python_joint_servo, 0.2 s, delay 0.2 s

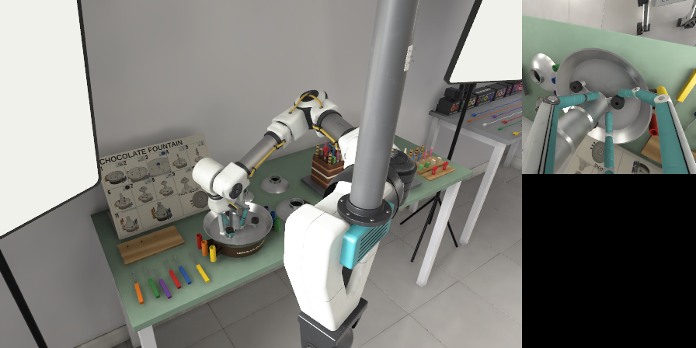R joints 95 35 -115 123 74 -91 33, 494 -175 102, 11 -37 -92, 54 80 -25, 44, tips 0 -29 199, 27 11 199, -24 14 199. Torso joints 393. Base. Camera -227 484 907, 57 -63 -52, -74 -67 1
arm.servo_j([1.665, 0.606, -2.004, 2.154, 1.283, -1.596, 0.571])
arm.gripper.move(0.044)
arm.move_thumb(0.000, -0.029, 0.199)
arm.move_index(0.027, 0.011, 0.199)
arm.move_middle(-0.024, 0.014, 0.199)
torso.move(0.393)
base.move(0.000, 0.000, 0.000)

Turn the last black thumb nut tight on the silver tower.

arm.servo_j([1.621, 0.593, -1.953, 2.101, 1.267, -1.622, 0.995])
arm.move_thumb(0.000, -0.028, 0.199)
arm.move_index(0.023, 0.015, 0.200)
torso.move(0.396)
